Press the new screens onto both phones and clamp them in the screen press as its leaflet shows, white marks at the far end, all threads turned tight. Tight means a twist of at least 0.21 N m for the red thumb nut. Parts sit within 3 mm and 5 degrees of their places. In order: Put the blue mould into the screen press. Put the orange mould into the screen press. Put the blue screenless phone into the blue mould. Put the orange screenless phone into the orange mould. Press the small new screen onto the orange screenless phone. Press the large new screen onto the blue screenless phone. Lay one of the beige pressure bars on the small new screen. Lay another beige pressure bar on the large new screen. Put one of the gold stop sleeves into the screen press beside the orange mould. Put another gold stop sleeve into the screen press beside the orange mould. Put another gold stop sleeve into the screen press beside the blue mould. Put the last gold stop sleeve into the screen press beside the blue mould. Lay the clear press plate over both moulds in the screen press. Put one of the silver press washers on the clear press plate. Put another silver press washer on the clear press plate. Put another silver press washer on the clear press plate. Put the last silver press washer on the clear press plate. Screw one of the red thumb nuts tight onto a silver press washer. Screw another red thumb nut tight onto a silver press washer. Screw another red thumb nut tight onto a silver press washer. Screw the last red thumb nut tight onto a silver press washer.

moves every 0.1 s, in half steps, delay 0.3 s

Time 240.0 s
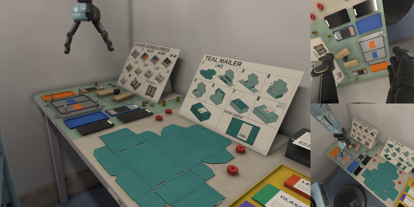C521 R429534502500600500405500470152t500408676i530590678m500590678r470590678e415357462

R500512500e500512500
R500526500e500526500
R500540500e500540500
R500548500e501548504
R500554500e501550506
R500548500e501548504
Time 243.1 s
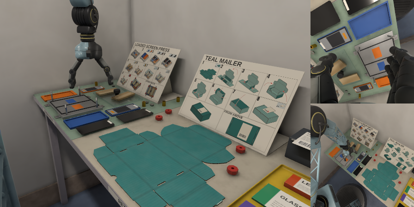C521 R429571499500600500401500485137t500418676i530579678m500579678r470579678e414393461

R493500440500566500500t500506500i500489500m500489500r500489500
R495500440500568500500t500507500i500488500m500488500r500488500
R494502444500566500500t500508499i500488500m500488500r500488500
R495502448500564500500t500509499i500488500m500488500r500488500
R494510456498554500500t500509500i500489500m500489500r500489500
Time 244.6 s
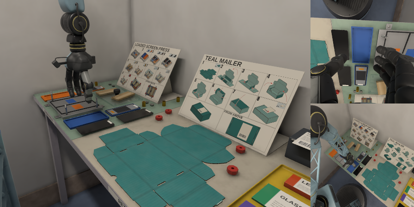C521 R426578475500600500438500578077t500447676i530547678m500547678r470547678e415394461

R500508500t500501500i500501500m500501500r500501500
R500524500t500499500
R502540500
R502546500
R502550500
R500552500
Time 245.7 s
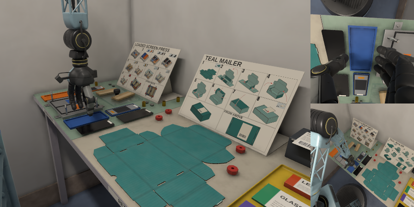C521 R427595475500600499438501578074t500450676i530547678m500547678r470547678e423410470

R502522500
R500514500
hold
hold
Rt500501500
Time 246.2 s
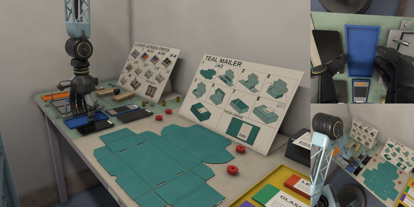C521 R427601475500600500438500578074t500450676i530547678m500547678r470547678e427416471

R498502500500500500500
hold
hold
Rt500502500i500498500m500498500r500498500
Rt500505500i500495500m500495500r500495500
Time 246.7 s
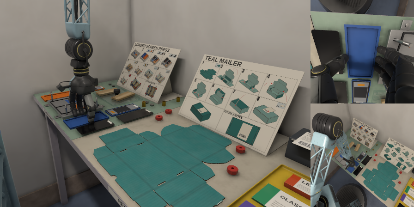C521 R427601475500600500438500578073t500450676i530547678m500547678r470547678e427416472

Rt500509500i500491500m500491500r500491500
Rt500512500i500501500m500501500r500499500
R500500500t500502500i500499500m500499500r500499500
Rt500504500i500496500m500496500r500496500
R500500500t500507499i500493499m500493499r500493499
R500498500t500509498i500492499m500492499r500493499
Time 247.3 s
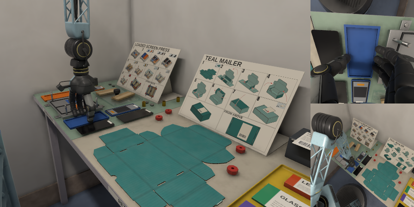C521 R427601475500600500438500578064t500457676i530544678m500544678r470544678e427416471

R500496500r500494499
R500492500
R500478500
R500462500t500509499
R500442500
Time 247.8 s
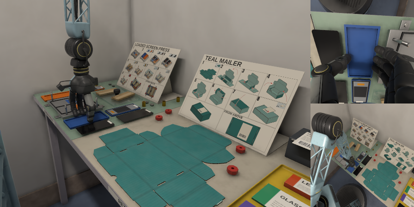C521 R427600475500600500438500578060t500457675i530540678m500540678r470541678e427415471

R494428503
R484418523
R468418546
R445430579
R427444604e392464521
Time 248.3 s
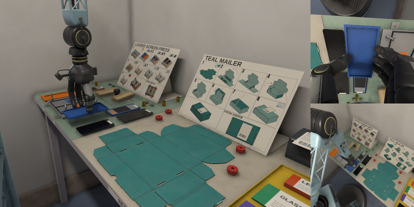C521 R426585476500600501438499578060t500457676i530540678m500540678r470540678e419401465

R414468621e395490537
R411490626
R411526626
R414560621
R432584597
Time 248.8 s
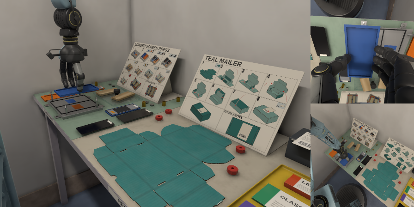C521 R406574505500600500438500579060t500457676i530540678m500540678r470540678e393394471

R453588567
R478568534
R492542512
R500516502
R502504498
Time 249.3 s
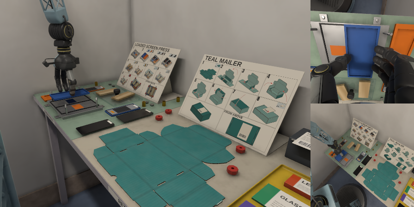C521 R393592524500600499438501578060t500457676i530540678m500540678r470540678e380413488

hold
hold
hold
R502504502
R504508501
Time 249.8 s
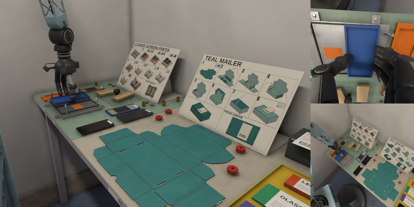C521 R393594524500600500438500578060t500457676i530540678m500540678r470540678e381414489

R504510501
R502508500
R500508500
R500508500
R498506500
hold
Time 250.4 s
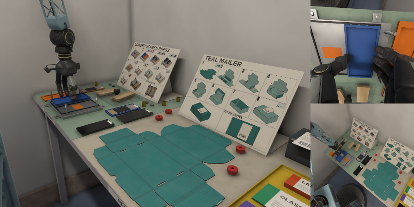C521 R393596524500600500438500578060t500457676i530540678m500540678r470540678e382416490

R496502499
R496502499
R498502500
R500502500
hold
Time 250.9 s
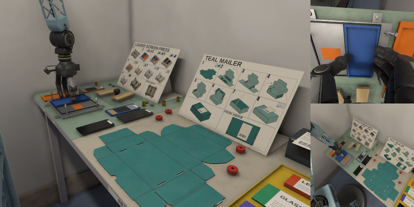C521 R393597524500600500438500578060t500457676i530540678m500540678r470540678e382417491

hold
Rt500508499i500496500m500496500r500496500
Rt500502499i500501500m500501500r500501500
Rt500496500i500506500m500506500r500506500
Rt500493500i500507500m500507500r500507500
R498492502t500492500i500508500m500508500r500507500
R493482507t500493500i500504500m500504500
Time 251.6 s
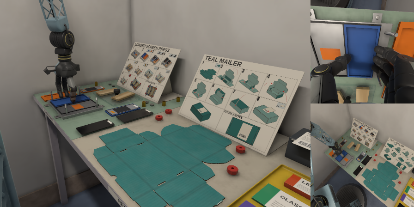C521 R393597524500600500438500578061t500457676i530541678m500541678r470541678e382417491

R474470525r500501500
R450468550t500499500
R421478579t500501500
R406492598
R409500593
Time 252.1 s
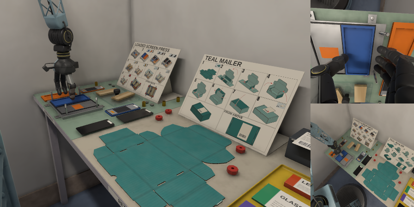C521 R388592529500600500438500578075t500449676i530548678m500548678r470547678e377415490

R426504576e430534517
R455512547
R480520522
hold
R500504500
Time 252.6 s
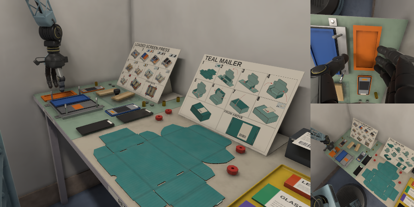C521 R369592549500600500438500578074t500450676i530548678m500548678r470547678e358422494

hold
hold
hold
R500508500
R500516500
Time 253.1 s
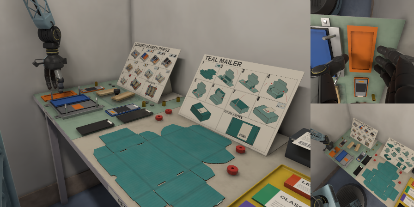C521 R368594550500600500438500578074t500450676i530548678m500548678r470547678e358423495

R502522502
R502522502
R500520500
R500520498
R500516500
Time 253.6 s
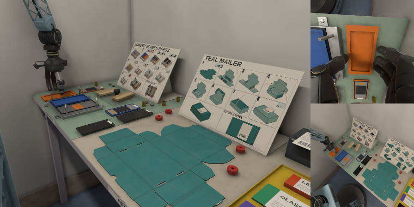C521 R368598550500600500438500578074t500450676i530548678m500548678r470547678e359426496

R500510500
hold
hold
Rt500504500i500497500m500497500r500497500
Rt500507500i500493500m500493500r500493500
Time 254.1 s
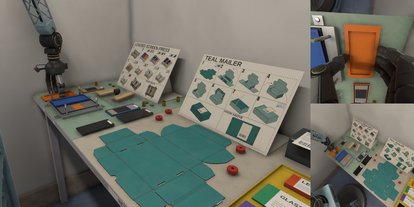C521 R368601550500600500438500578074t500450676i530548678m500548678r470547678e359429497

Rt500510500i500490500m500490500r500490500
Rt500503500i500499500m500499500r500499500
R502502500t500505500i500498500m500498500r500498500
Rt500508499i500496499m500496499r500496499
R502500500t500510498i500494499m500494499r500494499
R500498500
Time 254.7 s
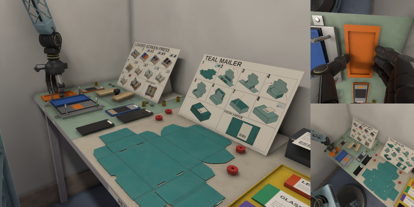C521 R368601550500600500438500578063t500456676i530542678m500542678r470542678e359429497

R500496500
R500490500t500509499
R500478500
R500462500
R502444498
R505428495
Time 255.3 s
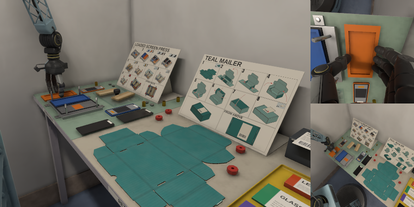C521 R368599550500600500438500578060t500458676i530541678m500541678r470541678e359427496

R518418478
R535418459
R564426428
R588442403
R606468386
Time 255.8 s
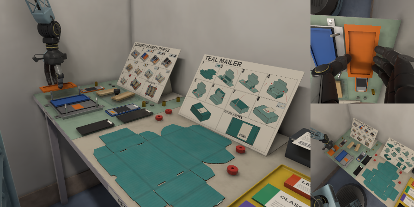C521 R371583547500600501438500578060t500458676i530541678m500541678r470541678e361412489

R609494381e585462464
R605534382
R596566391
R574586416
R549584445
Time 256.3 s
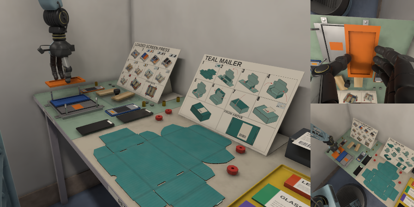C521 R394574522500600501438499578060t500458676i530541678m500541678r470541678e382399479

R523562471
R508536490
hold
hold
R498498500
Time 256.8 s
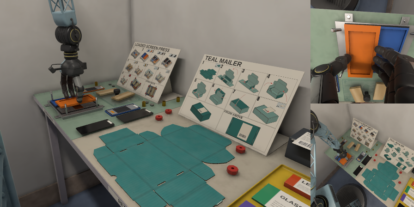C521 R408593506500600500438499578060t500458676i530541678m500541678r470541678e398411483

hold
hold
R502502500
R502506500
R500510500
R500510500
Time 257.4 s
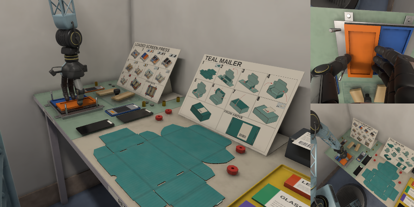C521 R408594506500600500438500578060t500458676i530541678m500541678r470541678e398411483

R500510498
R500508498
R498506500
R496502501
R496504501
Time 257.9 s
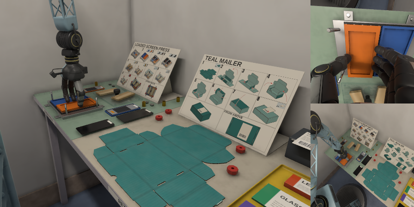C521 R408596506500600500438500578060t500458676i530541678m500541678r470541678e399414484

R496504501
R498504500
R500502500
hold
hold
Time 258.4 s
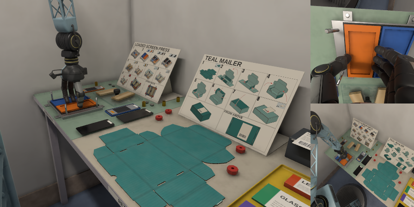C521 R407597506500600500438500578060t500458676i530541678m500541678r470541678e398414485

Rt500508499i500496500m500496500
Rt500503499i500499500m500499500r500499500
Rt500497500i500503500m500503500r500502500
Rt500495500i500504500m500504500r500504500
R502496500
R506486499t500495500r500504500
R522464500t500496500r500502500
R546446498t500499500
R583444497
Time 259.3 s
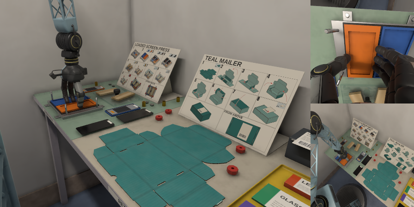C521 R408597506500600500438500578066t500454676i530544678m500544678r470544678e399413484

R617456495r500500501
R642476497500502500500
R652492495r500499500
R648504496e584526471
R637512496e575534476
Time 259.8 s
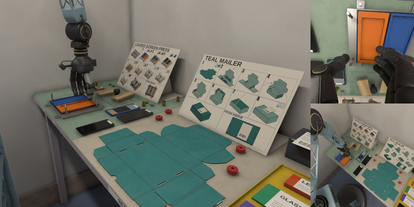C521 R430585505500600500438500579069t500453676i530545678m500545678r470546678e411406474

R607532497e565546488
R575548497e553554501
R538546499e532544507
R514530501e514528508
R500514500e503512506
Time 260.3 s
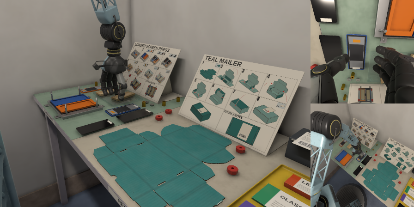C521 R459589504499600500439499579069t500453676i530545678m500545678r470544678e430416469

Re500502502
hold
hold
hold
R500506500t500503500i500497500m500497500r500497500
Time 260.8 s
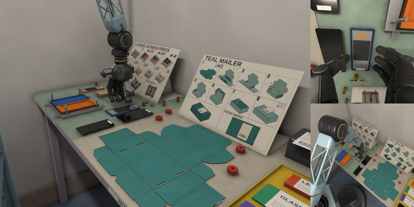C521 R463595504500600500439500579069t500453676i530545678m500545678r470544678e432419470

R500516500i500498500m500498500r500498500
R500522500t500512499i500494500m500494500r500494500
R500524500t500502500i500498500m500498500r500498500
R500520500t500506500i500497500m500497500r500496500
R500518498t500497500i500501500m500501500r500501500
R500514498
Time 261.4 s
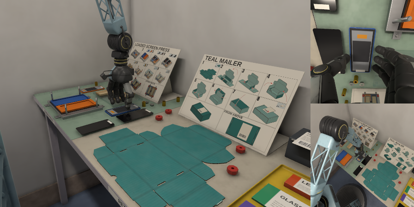C521 R463598504500600500439500579059t500458675i530541678m500541678r470541678e433422471

R500510500t500497500i500501500m500501500
hold
hold
R500502500t500499501
hold
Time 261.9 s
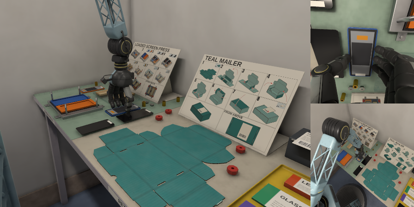C521 R463602504500600500439500579060t500458675i530541678m500541678r470541678e434425472

Rt500498501
R500502500500500500500t500502500i500497500m500497500r500497500
Rt500506500i500493500m500493500r500493500
Rt500510500i500490500m500490500r500490500
Rt500501500i500500501m500500501r500499500
Rt500505500i500498500m500498500r500498500
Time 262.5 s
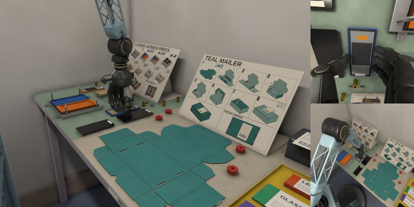C521 R463602504500600500439500579058t500458676i530539678m500539678r470539678e433425472

R500502498t500508498i500496499m500496499r500496499
Rt500511498i500494499m500494499r500494499
R500500500t500510498
R500498500
R500496500
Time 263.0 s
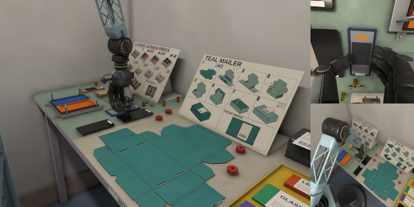C521 R463601504500600500439500579049t500463676i530535678m500535678r470535678e434425471

R500486500
R500472500
R500454500
R498436498
R489422504
R469416510
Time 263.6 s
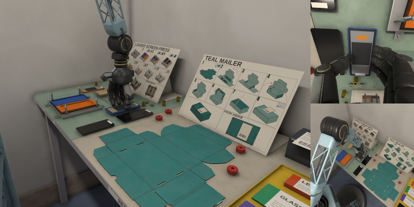C521 R463596504500600500439500579049t500463676i530535678m500535678r470535678e433420470

R434420518
R397428528
R367446538
R351464543
R345484544
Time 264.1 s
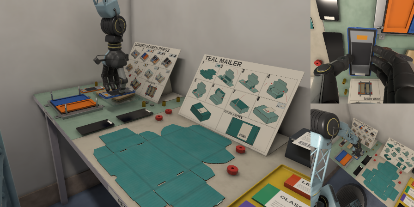C521 R451577508500600501439500579049t500463676i530535678m500535678r470535678e420404467

R343502544
R347526544
R355556540498498502500
R380578534
R415588523
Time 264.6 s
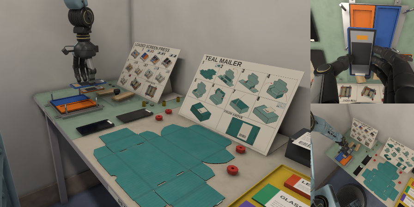C521 R409576520501600500439500579049t500463676i530535678m500535678r470535678e393399476

R452574515
R481546505
R496520501
hold
hold
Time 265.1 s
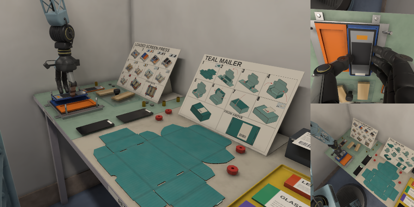C521 R393592524500600499438501579049t500463676i530535678m500535678r470535678e382414488

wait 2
R502502502502500500500
R502504502
R502506500
R500506500
R500508500
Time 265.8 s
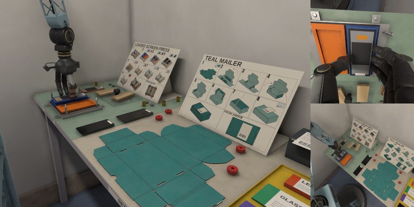C521 R393594524500600500438500579049t500463676i530535678m500535678r470535678e383415489

R500508500
R500506500
R498502500
R496502501
R496504499
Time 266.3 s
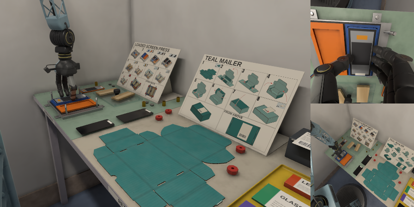C521 R393595524500600500438500579049t500463676i530535678m500535678r470535678e383416490

R498504498
R500506498
hold
R500502500
hold
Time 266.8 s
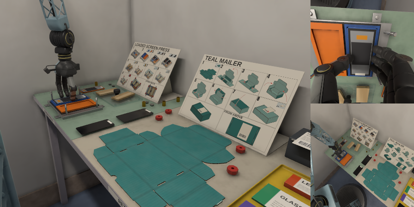C521 R393596524500600500438500578049t500463676i530535678m500535678r470535678e383417490

hold
R500502500500498500500t500509498i500496499m500496499r500496499
Rt500504499i500499500m500499500r500499500
Rt500498500i500502500m500502500r500502500
Rt500496500i500504500m500504500r500504500
R500494500
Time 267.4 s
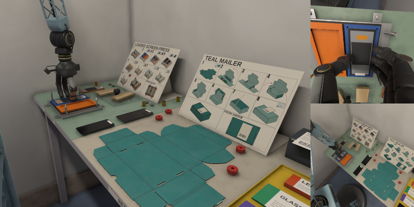C521 R393597524500600500437499578049t500463676i530535678m500535678r470535678e384417490

R498482500t500495500i500505500m500505500r500504500e487484494
R497458507i500502500m500502500r500502500
R493440516500502500500t500499500
R494446536
R496464556
R507484594r500499500
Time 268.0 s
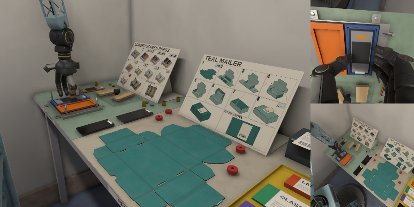C521 R392589526500600501438499578058t500458676i530539678m500539678r470539678e381411487

R520496624
R536502644m500499500
R543504649
R544510644
R540532631
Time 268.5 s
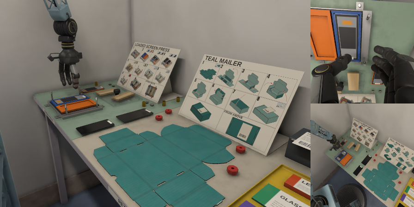C521 R394585546500600500438500579057t500459676i530539678m500539678r470539678e378418491

R536548611
R523550569
R510534531
R501516504
R500504500
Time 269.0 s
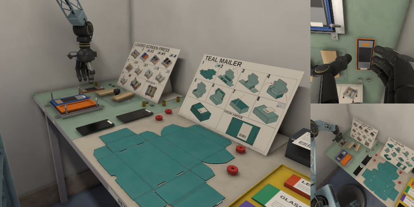C521 R404591579500600499438501579057t500459676i530539678m500539678r470539678e383443501

hold
hold
R500500500
R500506500
R502514502t500505500i500498500m500498500r500498500
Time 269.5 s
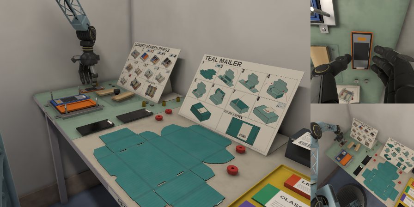C521 R405595581500600500438500578057t500459676i530539678m500539678r470538678e383444501

R502522502t500501500i500499500m500499500r500499500e493520505
R502524500t500503500i500499500m500499500r500499500e495522507
R500524500t500509498i500495499m500495499r500495499
R500518500t500501500i500499500m500499500r500499500
R500514500i500499500
